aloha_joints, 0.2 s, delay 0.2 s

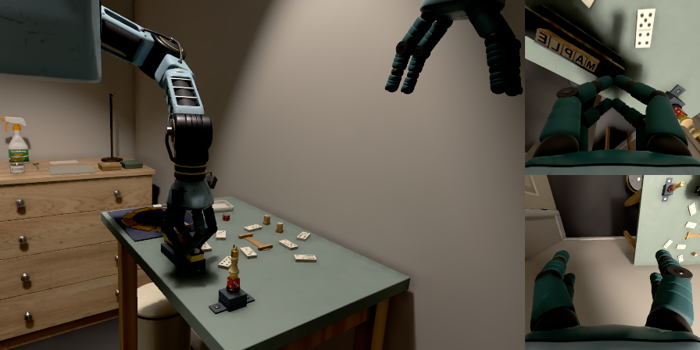R joints 102 69 -89 99 -84 102 120, 462 -359 381, 0 0 -100, 0 100 0, 112, tips 19 -66 131, 19 66 131, -19 66 131, -19 -66 131. L joints 77 13 -121 108 -116 63 47, 292 10 62, 0 0 -100, 53 -85 0, 1, tips 20 10 128, 19 -8 129, -19 -6 129, -19 6 129. Torso joints 821. Base. Camera 7 -599 343, 58 79 -20, 81 -58 6
[1.340, 0.226, -2.116, 1.881, -2.016, 1.103, 0.815, 0.01, 0.020, 0.010, 0.128, 0.019, -0.008, 0.129, -0.019, -0.006, 0.129, -0.019, 0.006, 0.129, 1.787, 1.211, -1.546, 1.725, -1.459, 1.783, 2.098, 1.00, 0.019, -0.066, 0.131, 0.019, 0.066, 0.131, -0.019, 0.066, 0.131, -0.019, -0.066, 0.131, 0.821, 0.000, 0.000, 0.000]

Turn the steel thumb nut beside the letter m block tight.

[1.374, 0.246, -2.093, 1.931, -1.990, 1.127, 0.811, 0.23, 0.018, 0.020, 0.131, 0.019, -0.021, 0.131, -0.019, -0.019, 0.131, -0.019, 0.019, 0.131, 1.788, 1.216, -1.545, 1.731, -1.459, 1.784, 2.100, 1.00, 0.019, -0.066, 0.131, 0.019, 0.066, 0.131, -0.019, 0.066, 0.131, -0.019, -0.066, 0.131, 0.821, 0.000, 0.000, 0.000]
